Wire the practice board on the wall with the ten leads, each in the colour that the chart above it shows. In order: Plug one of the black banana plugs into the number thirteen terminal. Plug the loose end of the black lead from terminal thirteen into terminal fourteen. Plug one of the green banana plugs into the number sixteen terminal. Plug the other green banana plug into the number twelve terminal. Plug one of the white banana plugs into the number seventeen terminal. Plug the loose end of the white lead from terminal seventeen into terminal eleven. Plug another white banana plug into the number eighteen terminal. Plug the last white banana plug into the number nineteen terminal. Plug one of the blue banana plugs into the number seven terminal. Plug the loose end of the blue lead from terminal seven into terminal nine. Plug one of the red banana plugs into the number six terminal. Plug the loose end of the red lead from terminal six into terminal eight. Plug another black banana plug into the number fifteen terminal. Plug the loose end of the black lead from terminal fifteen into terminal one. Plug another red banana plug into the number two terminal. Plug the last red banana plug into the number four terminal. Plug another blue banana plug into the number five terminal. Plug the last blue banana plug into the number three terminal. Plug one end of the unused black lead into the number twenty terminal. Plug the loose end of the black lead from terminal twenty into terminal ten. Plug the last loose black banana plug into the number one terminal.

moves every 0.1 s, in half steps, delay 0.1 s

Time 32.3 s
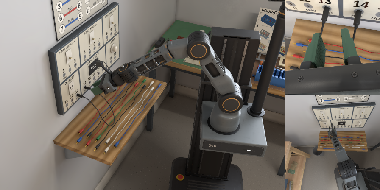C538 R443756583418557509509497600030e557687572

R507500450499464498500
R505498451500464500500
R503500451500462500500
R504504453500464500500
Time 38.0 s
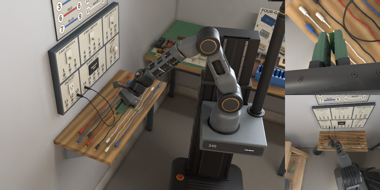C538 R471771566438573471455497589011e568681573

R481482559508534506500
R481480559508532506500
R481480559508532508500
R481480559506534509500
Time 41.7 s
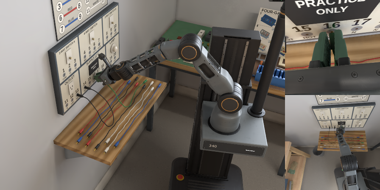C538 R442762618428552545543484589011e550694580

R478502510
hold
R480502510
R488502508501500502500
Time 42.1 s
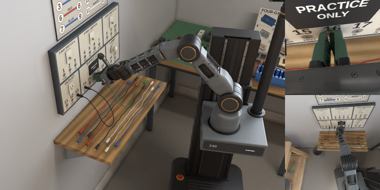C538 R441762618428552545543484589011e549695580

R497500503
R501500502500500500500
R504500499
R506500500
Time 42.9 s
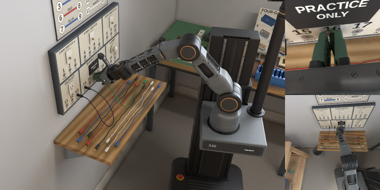C538 R441762618427552544543484589011e550694580

hold
hold
R503496497
R522486490
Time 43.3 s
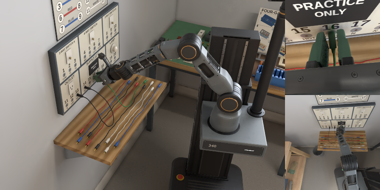C538 R442762618428552545544484589018e550694580

R547472483500502500506
R565470495496512501500
R571480516494526502514
R567490534495534503500
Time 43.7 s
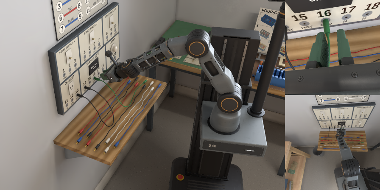C538 R453756617430553548549486586018e558688578

R561496543495536503500
R559500548495536503500
R555502549497536503500
R552502548497534503500
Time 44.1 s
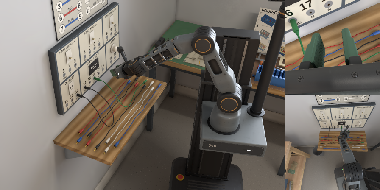C538 R466756626443553563570491570032e564684578

R550502549497534503500
R548500549497536505500
R547500550499536504500
R545500550499536504500
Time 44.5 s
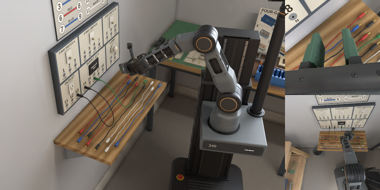C538 R478756637460553575587496550032e565683579

R543500551499534504500
R542500549499534504500
R542500549499536504500
R540500547500536506500
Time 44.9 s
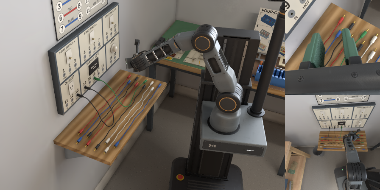C538 R487756647479553582597499525032e565684582

R540500547500534506500
R540504547502534506500
R540508547501534504500
R537516544499534502500
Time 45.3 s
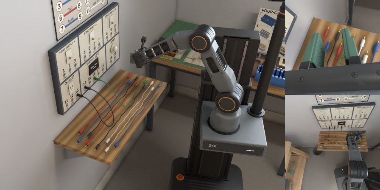C538 R496757658499552585600504499032e563686585

R536526540499536502500
R532542535499536498500
R528554528499534496500
R521566515498534494500
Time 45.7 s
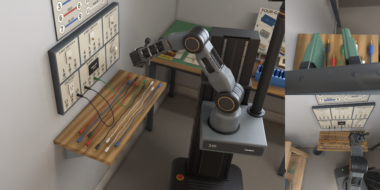C538 R504764666521553582596504472032e557691591

R514576507498532494500
R506584500499526496500
R504584499499518498500
R502572499499508498500
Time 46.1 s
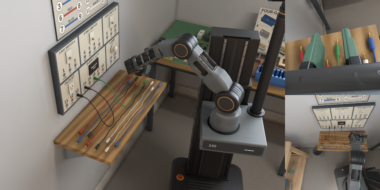C538 R507781668541553574588501452032e547703598

R500554500
R499528498
hold
hold
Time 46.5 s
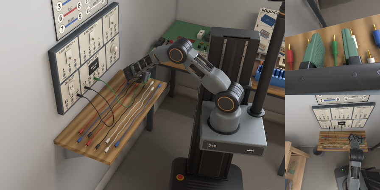C538 R507791668542553574587500450032e543710600

hold
R496518501500504500485
R492536500500508500500
R494540500
R498530499
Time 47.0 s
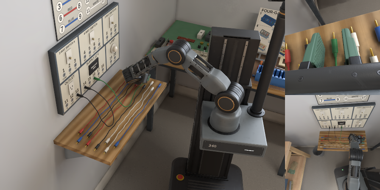C538 R506795668544553572585500448032e541714601

R500520500
R500514500
R502508499
hold
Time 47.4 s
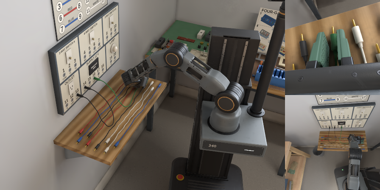C538 R505800668545553572585500447017e539718602

hold
R500502500498500501483
hold
hold
hold
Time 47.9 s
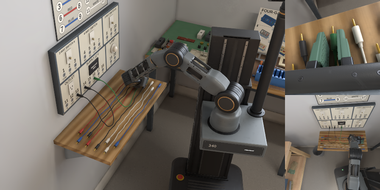C538 R505800668545553572585500447017e539717602

hold
hold
R502502499
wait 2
R502474499
R505444497
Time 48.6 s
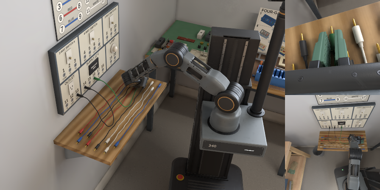C538 R505800668544553572585500447011e539717602

R520422488498494499500
R533416477495486497500
R541424454492478494500
R538438432490472492500
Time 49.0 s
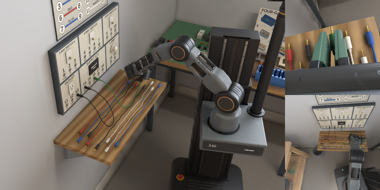C538 R509785665541554573588498452011e546704598

R518454423490468492500
R496466422492466494500
R480474425493466496500
R470478425494464500500
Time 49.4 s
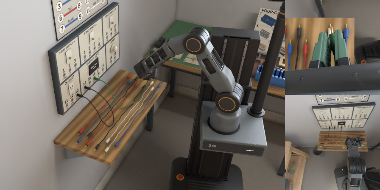C538 R513774649526558578596491475011e559689586

R464480427496464501500
R460480430496464501500
R458480430496464501500
R460480428496464501500
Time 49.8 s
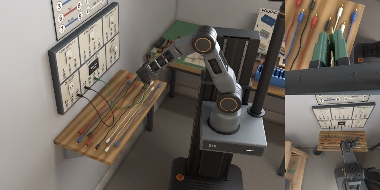C538 R506769633504560580600490502011e565683578

R459482426496464501500
R457480427497464503500
R457480427497464503500
R455482425497464503500
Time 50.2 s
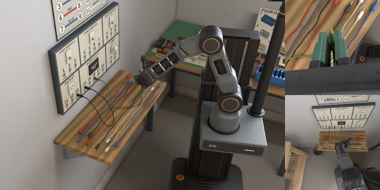C538 R497765617482562576595492529011e571680572

R447484425497464503500
R440484425497464505500
R430486426499464504500
R422490426499464504500
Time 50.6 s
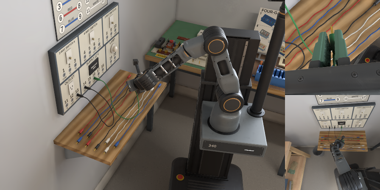C538 R485761600460563567584495554011e573679568

R414494428499466504500
R411496431499466504500
R408498434500468506500
R406498434500468508500
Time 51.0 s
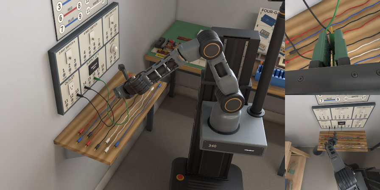C538 R467759584443561554567497574011e566682565

R403498439502470508500
R401502448502472508500
R398508467501478510500
R401512487501484510500
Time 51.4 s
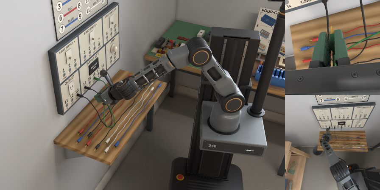C538 R446759571429558541549499587011e554690562

R419512501502490506500
R444510507
R471504506
hold
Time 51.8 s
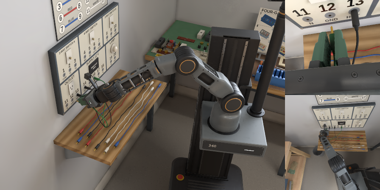C538 R428761569424554535542500591011e543700561

R499500504
hold
hold
R495500503500502500500
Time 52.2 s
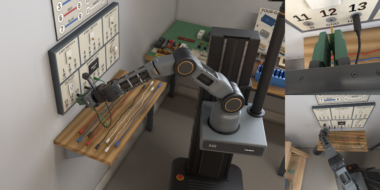C538 R427762570424554535542500591011e542701562

R488500508
R486500508500502500500
R489500507
R489500505
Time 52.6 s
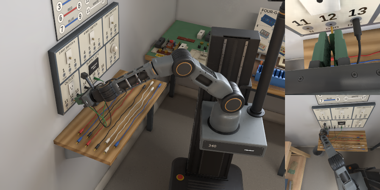C538 R425762571424554536543500590011e541703562

R487500506
R491500505
hold
R497500503
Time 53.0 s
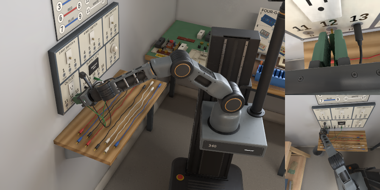C538 R423762572424554536543500590011e539704562

hold
R495500503
R489502505501500502500
R482502509501500504500
R478502510
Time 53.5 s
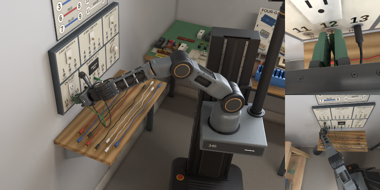C538 R422762572424554536543500590011e539705562

R478502512
R476504513501500504500
R478504512
R480504510
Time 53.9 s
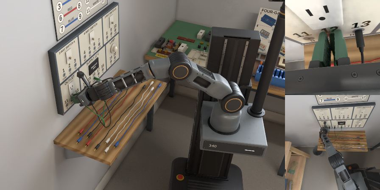C538 R420762573424554536543500590011e537707563

R478504512
hold
hold
R488502509
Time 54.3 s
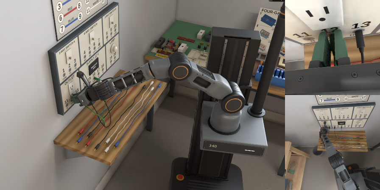C538 R420762573424554536543500590011e537707563

R495500505501502502500
R501500504
R504500501
hold
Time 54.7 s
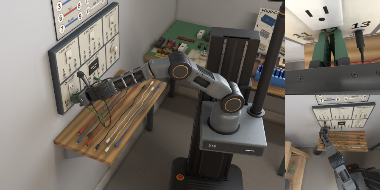C538 R420762573424554536543501590011e538706563

R505500503
R504500501
hold
R504500501499500498510
R504500501499500498507
hold
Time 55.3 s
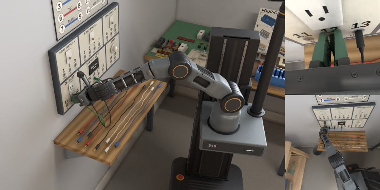C538 R420762573424554536543501590011e538706563

hold
R506498498
R525486491
R548472487500502500506
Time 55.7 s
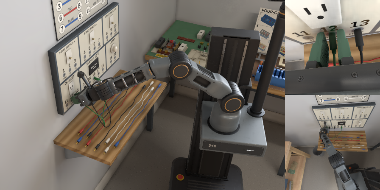C538 R421762573424554536543500590018e538706563

R570470506497512497500
R584478535495524495512
R586490564495530495500
R579498578495534495500
